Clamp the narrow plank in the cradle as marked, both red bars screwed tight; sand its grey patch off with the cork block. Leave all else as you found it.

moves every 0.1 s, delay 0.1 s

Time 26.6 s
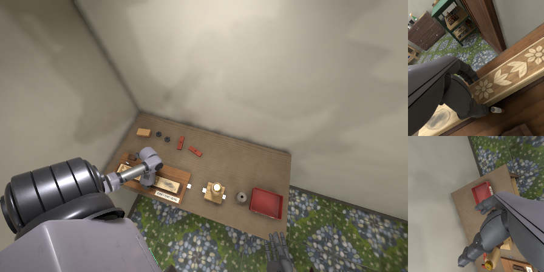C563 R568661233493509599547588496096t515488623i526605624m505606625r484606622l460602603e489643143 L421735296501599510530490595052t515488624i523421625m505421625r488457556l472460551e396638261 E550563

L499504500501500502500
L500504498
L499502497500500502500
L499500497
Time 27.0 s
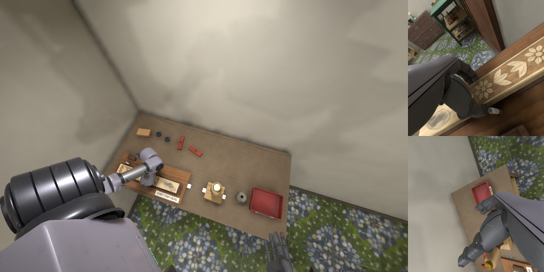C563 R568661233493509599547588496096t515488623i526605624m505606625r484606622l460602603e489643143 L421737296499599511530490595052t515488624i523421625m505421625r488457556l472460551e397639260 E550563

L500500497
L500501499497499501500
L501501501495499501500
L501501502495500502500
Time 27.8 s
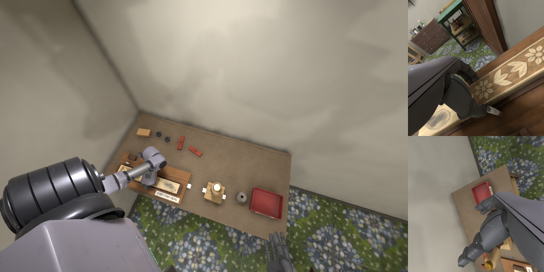C563 R568661233493508599547588496096t515488623i526605624m505606625r484606622l460602603e489643143 L421738295496600503529499596052t515488624i523421625m505422625r488457556l472460551e402641263 E550563

hold
L500500501t502471495i499514498m500514497
Lt501490499i500505499m500505499
Lt500501500i500499500m500499500
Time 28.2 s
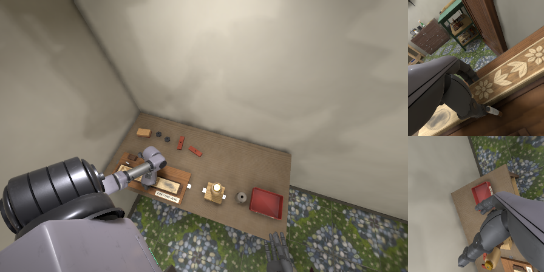C563 R568661233493508599547588496096t515488623i526605624m505606625r484606622l460602603e489643143 L421738295496600503529499596052t515488624i523421625m505421625r488457556l472460551e402641263 E550563

hold
Li500499500m500499500
Lt500499500i500499500m500499500
Lt500502500i500497500m500497500
Lt500505500i501494500m500494500r500501503l500501502
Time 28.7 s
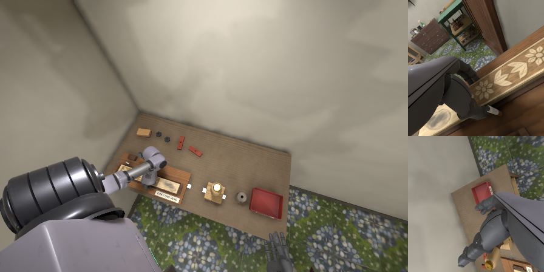C563 R568661233493508599547588496096t515488623i526605624m505606625r484606622l460602603e489643143 L421738295496600503529499596057t515491624i524419625m505419625r488457556l472460551e402641263 E550563

Lt500507500i501491500m500491500r500501505l500501504
Lt500505500r500501505l500501505
Lt500502500i500497500m500497500r500501505l500501505
Lt500499500r500501505l500501504
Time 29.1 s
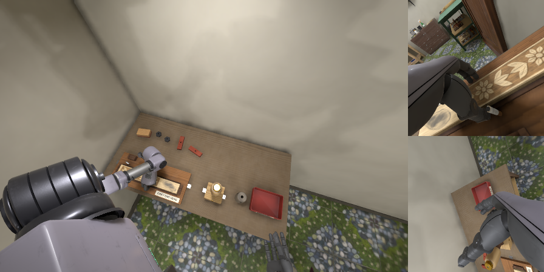C563 R568661233493508599547588496096t515488623i526605624m505606625r484606622l460602603e489643143 L421738295496600503529498596072t515497624i524410625m505410625r488458561l473461555e402641263 E550563

L500499500r500501504l500501503
L500496500l500501502
L500490500
L500480500
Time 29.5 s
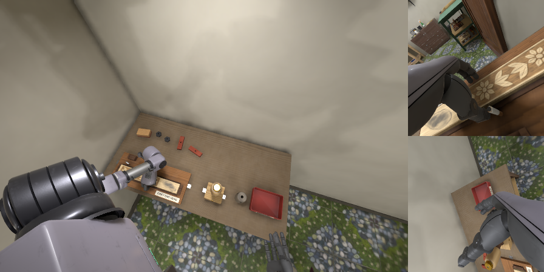C563 R568661233493508599547588496096t515488623i526605624m505606625r484606622l460602603e489643143 L421737295496600503529498596071t515497624i524410625m505411625r489460566l473462559e401641263 E550563

L501472500
L507466502500498498500
L515465505499496496500
L524467508499494495500
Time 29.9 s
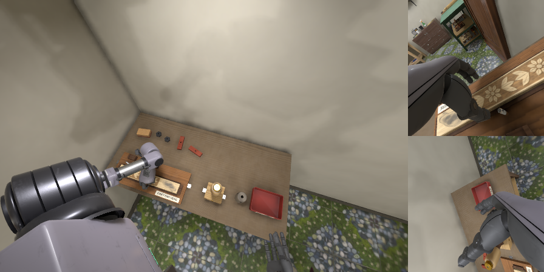C563 R568661233493508599547588496096t515488623i526605624m505606625r484606622l460602603e489643143 L423725296497600503528497596071t515496624i524410625m505411625r489460566l473463559e393636264 E550563

L533470510499493493500
L538473511500491492500
L540474513500490491500
L540475513500490491500
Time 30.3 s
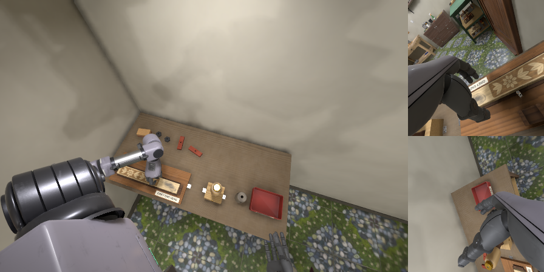C563 R568661233493508599547588496096t515488623i526605624m505606625r484606622l460602603e489643143 L435714300505600503518496598071t515496624i524410625m505411625r489460566l473463559e388630273 E550563

L541474513500490491500
L542473512501490491500
L541474512501491491500
L541475512501491491500
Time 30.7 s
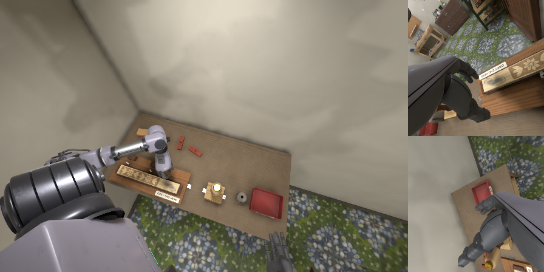C563 R568661233493508599547588496096t515488623i526605624m505606625r484606622l460602603e489643143 L455701306518598507502493600071t515496624i524410625m505411625r489460566l473463559e388627282 E550563

L540475512502490491500
L537477511502491492500
L531481509502493493500
L523486506501495495500
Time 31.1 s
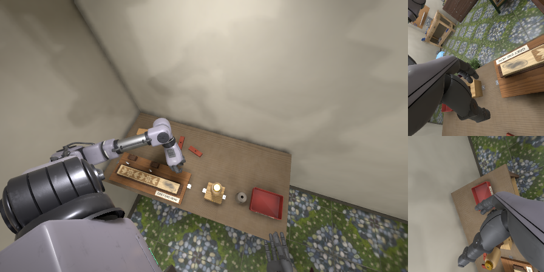C563 R568661233493508599547588496096t515488623i526605624m505606625r484606622l460602603e489643143 L471691311528595512488491599071t515496624i524410625m505411625r489460566l473463559e391626288 E550563

L513491504501496497500
L506496502
hold
hold
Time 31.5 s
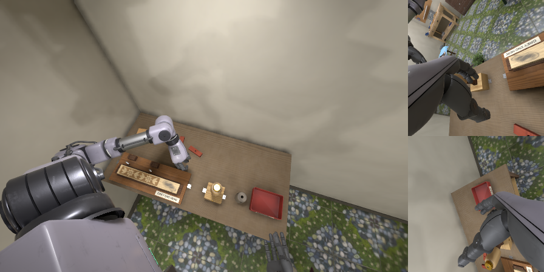C563 R568661233493508599547588496096t515488623i526605624m505606625r484606622l460602603e489643143 L476688313530594515483490598071t515496624i524410625m505411625r489460566l473463559e393627290 E550563

L500500500
hold
Lt500501500i500498500m500505499
Lt500506500i501493500m500522491
Lt500512499i501489500m500541469
Lt500514499i501490500m500538456
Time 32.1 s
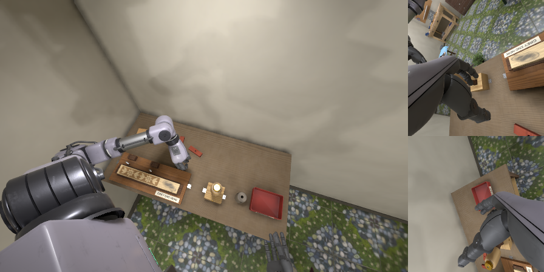C563 R568661233493508599547588496096t515488623i526605624m505606625r484606622l460602603e489643143 L476688313531594515483490598070t515498625i525408626m505419623r489460566l473463559e393627290 E550563

Li501492499m500521461
hold
hold
Lm500500498
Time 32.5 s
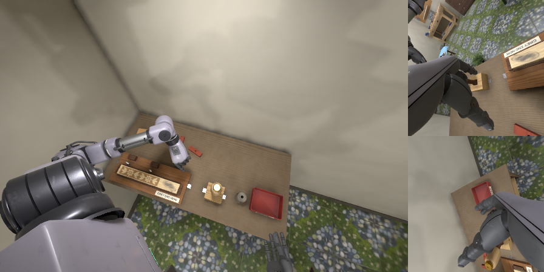C563 R568661233493508599547588496096t515488623i526605624m505606625r484606622l460602603e489643143 L476688313531594515483490598071t515512623i526395625m505457575r489460566l473463559e393627290 E550563

hold
B502498505
B506495514
B511490524
B515486534
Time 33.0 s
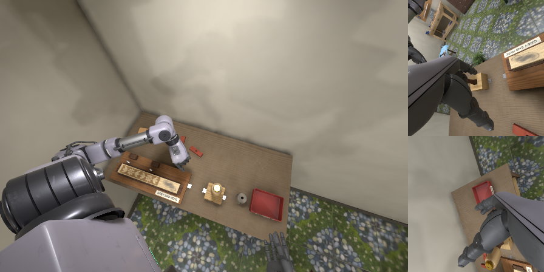C563 R568661233493509599547588496096t515488623i526605624m505606625r484606622l460602603e489643143 L476688313531594515483490598071t515512623i526395625m505457574r489460566l473463559e393627290 E550563

B519483543
B523480552
B527477559
B531475567
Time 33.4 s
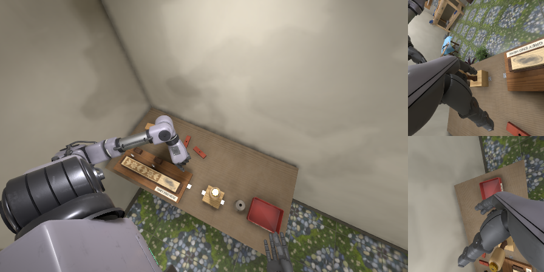C563 R568661233493508599547588496096t515488623i526605624m505606625r484606622l460602603e489643143 L476688313531594515483490598071t515512623i526395625m505457574r489460566l473463559e393627290 E550563

B533473573
B535471577
B537469582
B538470581
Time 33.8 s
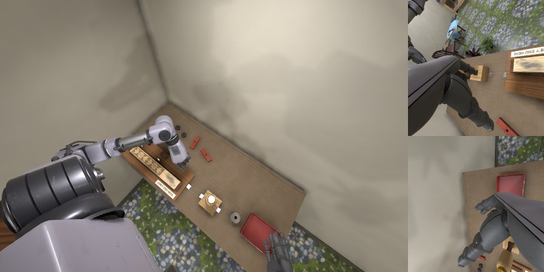C563 R568661233493508599547588496096t515488623i526605624m505606625r484606622l460602603e489643143 L476688313531594515483490598071t515512623i526395625m505457574r489460566l473463559e393627290 E550563

B539469584
B538469583
B537470581
L499500500500500500500 B536471579
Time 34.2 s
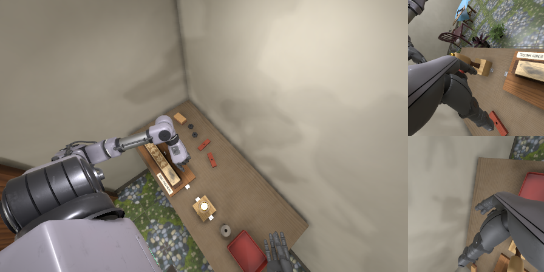C563 R568661233493508599547588496096t515488623i526605624m505606625r484606622l460602603e484643143 L476688313531594515483490598071t515512623i526395625m505457574r489460566l473463559e392627292 E550563

B534472574
B532474570
B529476565
B526478557
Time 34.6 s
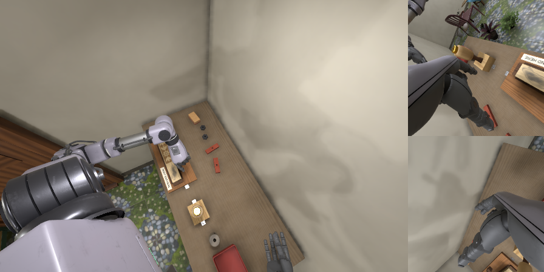C563 R568661233493509599547588496096t515488623i526605624m505606625r484606622l460602603e485643143 L476688313531594515483491598071t515512623i526395625m505457574r489460566l473463559e392626292 E550563

B522481548
B518484540
B513489529
L499500500 B508492520
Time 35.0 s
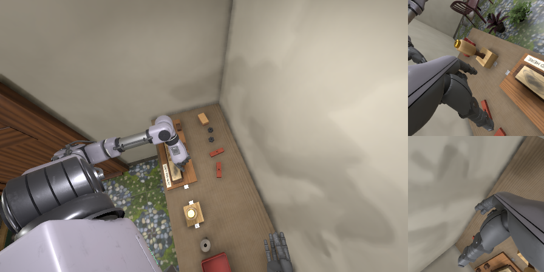C563 R568661233493508599547588496096t515488623i526605624m505606625r484606622l460602603e487643143 L476688313531594515483490598071t515512623i526395625m505457574r489460566l473463559e392627291 E550563

B504496510
hold
hold
hold
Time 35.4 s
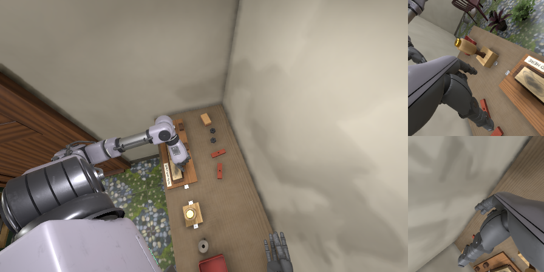C563 R568661233493508599547588496096t515488623i526605624m505606625r484606622l460602603e489643143 L476688313531594515483490598071t515512623i526395625m505457574r489460566l473463559e392627290 E550563

hold
hold
hold
R500502500 L500502500
R500508500e500508500 L500508500e500508500
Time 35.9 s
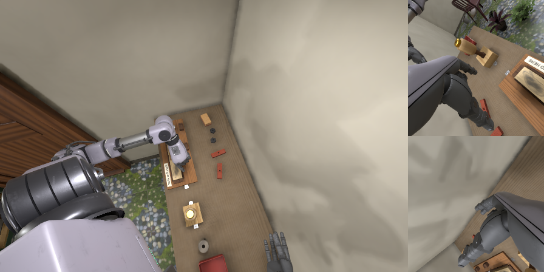C563 R568661233493508599547588496096t515488623i526605624m505606625r484606622l460602603e489643143 L476688313531594515483490598071t515512623i526395625m505457574r489460566l473463559e392627290 E550563

R500516500e500517500 L500516500e499516501
R500522500e500523500 L500522500e500522500
R500526500e500522500 L500526500e502526496
R500526500e500521500 L500526500e503526496
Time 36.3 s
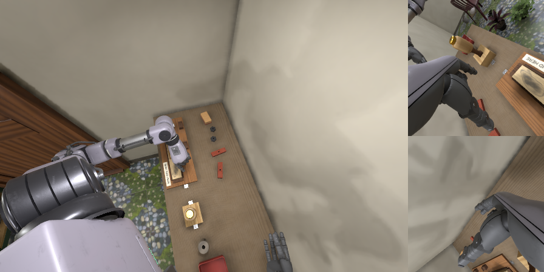C563 R568662233493509599547588496096t515488623i526605624m505606625r484606622l460602603e489642143 L476689313531594515483490598071t515512623i526395625m505457574r489460566l473463559e393626289 E550563

R500524500e500522500 L500524500e501524498
R500521500e500521500 L500521501e500521501
R500520500e500521500 L500520500e500521501
R500521500e500521500 L500521500e500521500
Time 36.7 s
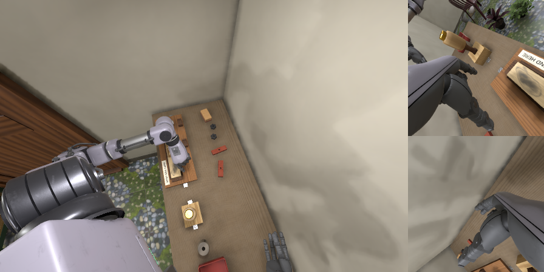C563 R568663233493508599547588496096t515488623i526605624m505606625r484606622l460602603e489643143 L476690313531594515483490598071t515512623i526395625m505457574r489460566l473463559e393628288 E550563

R500521500e500521500 L500521500e500521500
R500520500e500521500 L500520500e500520501
R500521500e500522500 L500521500e500521500
R500521500e500521500 L500521500e500521500
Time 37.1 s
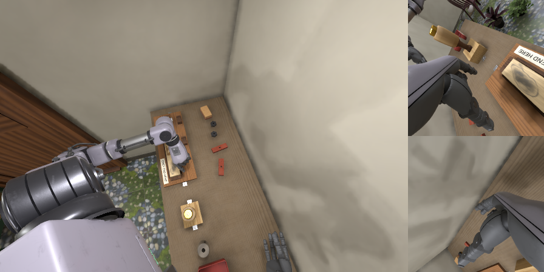C563 R568663233493508599547588496096t515488623i526605624m505606625r484606622l460602603e489642143 L476690313531594515483490598071t515512623i526395625m505457574r489460566l473463559e393627288 E550563

R500518500e500521500 L500518500e498518503
R500511500e500518500 L500510500e496511506
R500503500
hold
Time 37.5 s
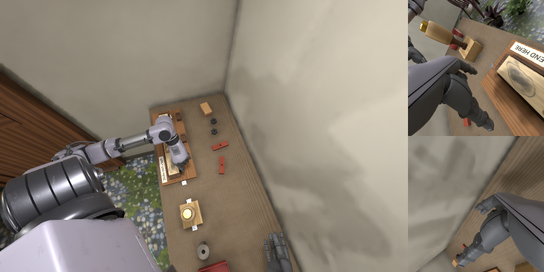C563 R568661233493508599547588496096t515488623i526605624m505606625r484606622l460602603e489642143 L476688313531594515483490598071t515512623i526395625m505457574r489460566l473463559e393626290 E550563

hold
hold
L500501500
L502501501t500493501i500503501
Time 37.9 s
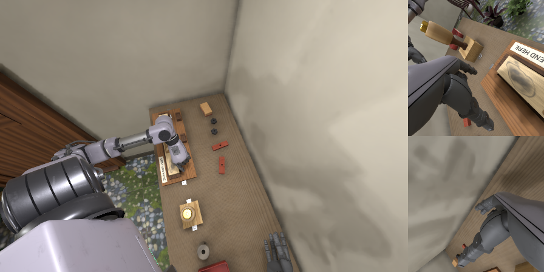C563 R568661233493508599547588496096t515488623i526605624m505606625r484606622l460602603e489643143 L476688313531594515483490598071t515512623i526395625m505457574r489460566l473463559e392627290 E550563

L506501503499499499500t500489501i499506501
L513502508498497497500t500487501i499509501
L521504514498494494500t500489500i499510500
L529505519497492492500t500489500i499510500
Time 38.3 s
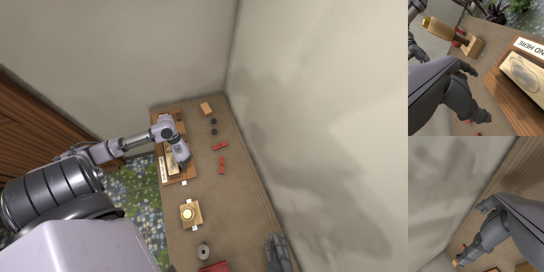C563 R568661233493509599547588496096t515488623i526605624m505606625r484606622l460602603e489643143 L480688315533593514480493598054t515500624i525404626m505457574r489460566l473463559e395629290 E550563

L536506522496491491500t500493500i499510500
L540507524497490490500t500493500i499510500
L541507525497490489500i500501500
L540507524497490489500t500485499i499510500m500500498r500500499l500500499
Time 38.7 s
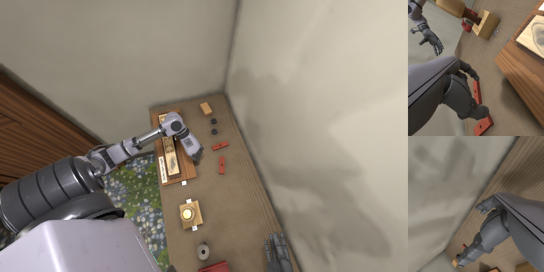C563 R568661233493509599547588496096t515488623i526605624m505606625r484606622l460602603e489643143 L493691324542590514468500595040t515491624i524415626m505457574r489460566l473463559e407636290 E550563

L540507524498490489500t500499500i500502500m500500501r500501500l500500501
L540508524498490489500t500501500i500503499m500500501l500500501
L538509523499490490500i500500499m500500501r500500501
L531510519499492491500i500501500
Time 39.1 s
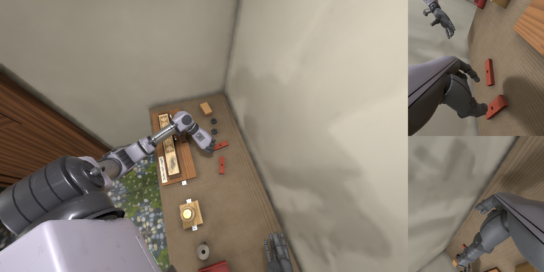C563 R568661233493509599547588496096t515488623i526605624m505606625r484606622l460602603e489643143 L513694335555582518454511588032t515486624i523420625m505457575r489460566l473463560e422642291 E550563

L523512514500494493500
L514512509500496496500
L507510504
L502506501501499499500
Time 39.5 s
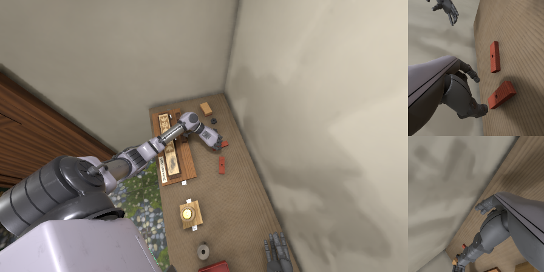C563 R568661233493508599547588496096t515488623i526605624m505606625r484606622l460602603e489643143 L521698341560577522449516585033t515487624i523421626m505457574r489460566l473463560e432644292 E550563

hold
hold
L500500500
hold
L500502500
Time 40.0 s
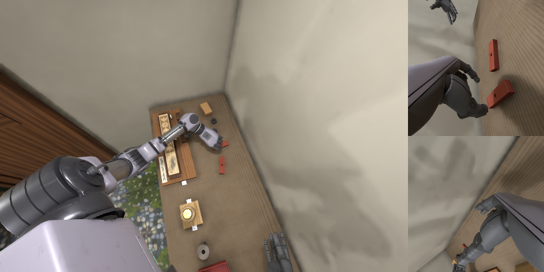C563 R568661233493508599547588496096t515488623i526605624m505606625r484606622l460602603e489643143 L522699341561576523448516584033t515487624i523421626m505457574r489460566l473463560e433644292 E550563

L501505500
L503510501
L505516502
L506520502499500501500
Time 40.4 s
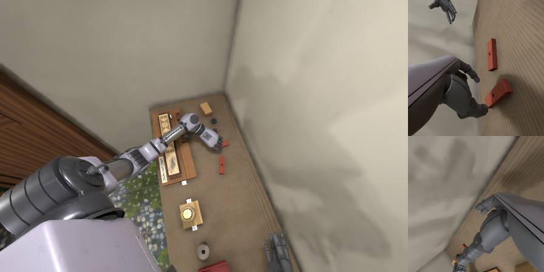C563 R568661233493509599547588496096t515488623i526605624m505606625r484606622l460602603e489643143 L522702341560576523448516584033t515487624i523421626m505457574r489460566l473463560e435644292 E550563

L506522502
L506520502t500497500i500503500
L504514502t500493500i499507500
L502507501t500490500i499510500
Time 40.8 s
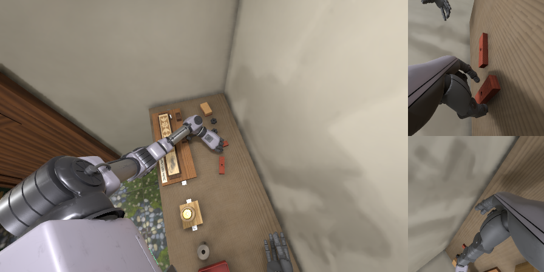C563 R568661233493509599547588496096t515488623i526605624m505606625r484606622l460602603e489643143 L525710342560577522448516584032t515486624i523421626m505457574r489460566l473463560e443644294 E550563

L501503500t500489500i499511500
Lt500490500i499511500
Lt500490500i499511500
Lt501497499i500506498
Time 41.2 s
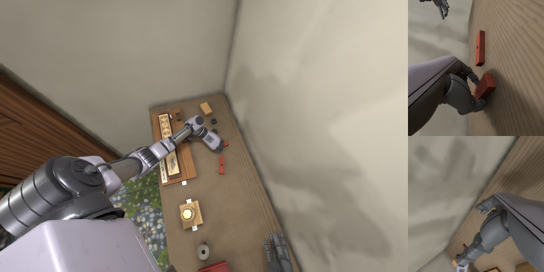C563 R568661233493508599547588496096t515488623i526605624m505606625r484606622l460602603e489643143 L525712342560577522448516584015t514475625i522433626m505457574r489460566l473463560e445644294 E550563

Lt502484495i498518493m500500497r500500498l500500498
Lt503476491i498525488r500500497
Lt503482495i499516494m500500497r500500497l500500497
Lt504485496i499513495m500500497r500500497
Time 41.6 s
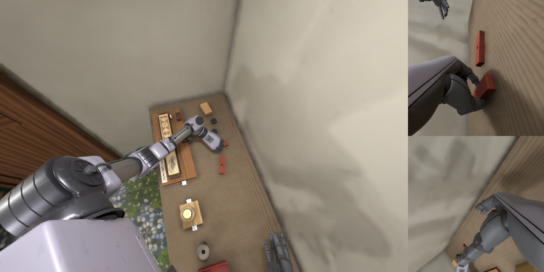C563 R568661233493508599547588496096t515488623i526605624m505606625r484606622l460602603e489643143 L525712342560577522448516584013t514475624i522436625m505456573r489460565l473463559e444644294 E550563

Lm500500497r500500497l500500498
Li499514495m500500497r500500497l500500498
hold
Lm500500497r500499497l500500498
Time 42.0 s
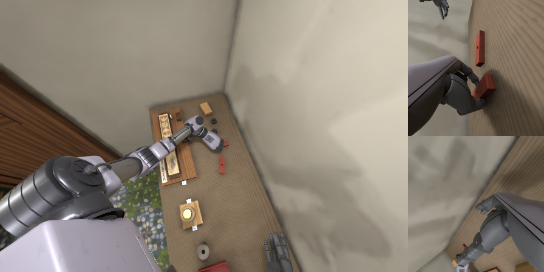C563 R568661233493508599547588496096t515488623i526605624m505606625r484606622l460602603e489643143 L525712342560577522448516584013t514474624i522436625m505456568r489460560l473463555e445644294 E550563

L500498500
L500493500m500500497r500499497l500499498
L498486500
L495477501m500499498r500499498l500499498
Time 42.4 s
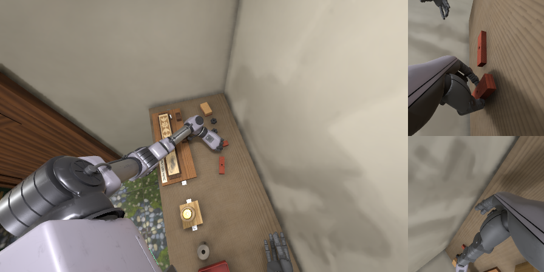C563 R568661233493508599547588496096t515488623i526605624m505606625r484606622l460602603e489643143 L525710342560577522448516584013t514474624i522436625m505456565r488459557l473462553e444644294 E550563

L487472502500501500500
L476472503
L463476504500502500500t504483496i499516495m500499499r500499500l500499499
L454482504500503499500t504479494i498519493
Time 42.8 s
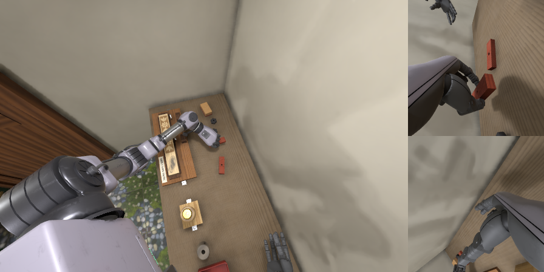C563 R568661233493508599547588496096t515488623i526605624m505606625r484606622l460602603e489643143 L518699343560577522449515585014t514474624i522436625m505455564r488458556l473461552e433643294 E550563

L448485505500504499500t504476492i498523491l500499499
L446488506499504500500t505473491i498526489
L444488507499503500500t506470489i498529487l500499500
L446488506500503500500t506467487i497532484
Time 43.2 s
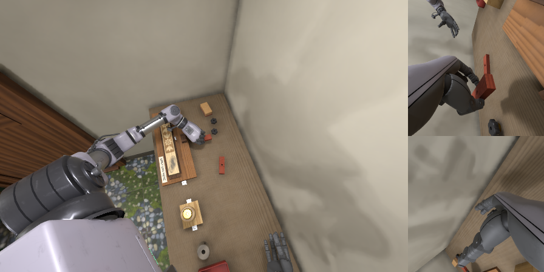C563 R568661233493508599547588496096t515488623i526605624m505606625r484606622l460602603e489643143 L499694344561577519453516587013t513474624i522436625m505455563r488457556l472460551e412634299 E550563

L446488506500503500500t506470488i498529486
L446487506500503500500t506473490i498527488
L448489506500503500500t506480494i498521492m500500499
L453494505499503500500t506483495i498518493r500500499
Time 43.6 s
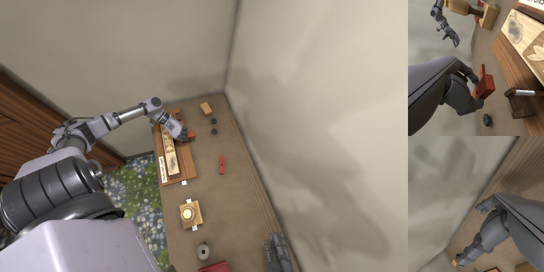C563 R568661233493508599547588496096t515488623i526605624m505606625r484606622l460602603e489643143 L474688347561577517457515589013t512473624i522436625m505455563r488457556l472459551e394616306 E550563

L464501504499503499500t506479494i498521492
L477508502t506475492i498524490
L487511501500501500500t505482495i499518493l500500499
L495511500t505485496i499514495
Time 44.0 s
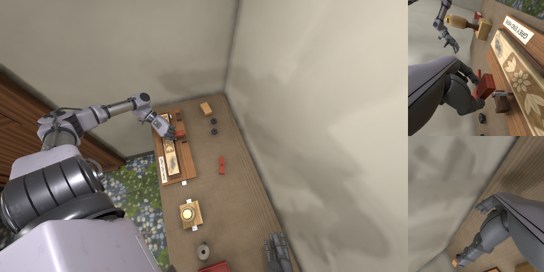C563 R568661233493508599547588496096t515488623i526605624m505606625r484606622l460602603e489643143 L460689348563577514460516590013t514474624i522436625m505455562r488457555l472459551e389606309 E550563

L499508500t504485496
Lr500500501
hold
hold
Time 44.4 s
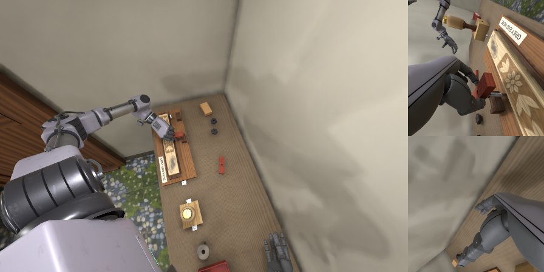C563 R568661233493508599547588496096t515488623i526605624m505606625r484606622l460602603e489643143 L459691348562577514460516590014t515474624i522435625m505455562r488457556l472460550e390610308 E550563

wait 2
L500501501
L500502501501501500500
L500503501
L501504501502500500500
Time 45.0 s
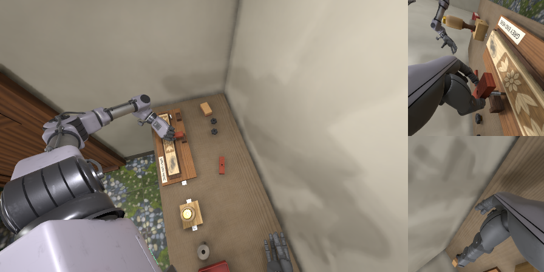C563 R568661233493508599547588496096t515488623i526605624m505606625r484606622l460602603e489643143 L459692348562577514460515591014t515474624i522435625m505455562r488457556l472460550e391610308 E550563

L500505501
L500505500t502485496m500500501l500500501
L500505500
L500506500
